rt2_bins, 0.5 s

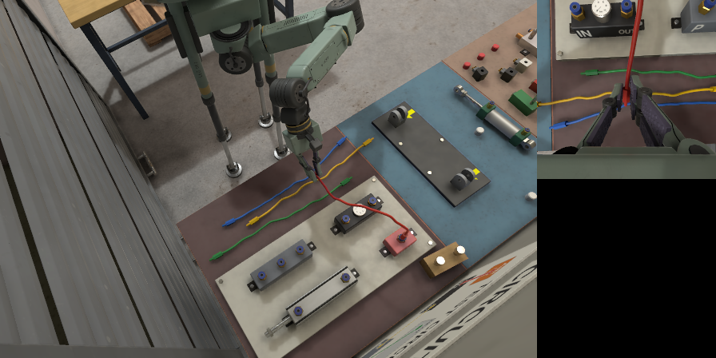R 716 72 81, 47 9 -88, 18 -98 -1, 10. Base. Camera 1121 -121 960, -44 7 -90, 33 94 -9

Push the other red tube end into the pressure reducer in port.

0 157 169 157 139 56 119 255 128 128 128
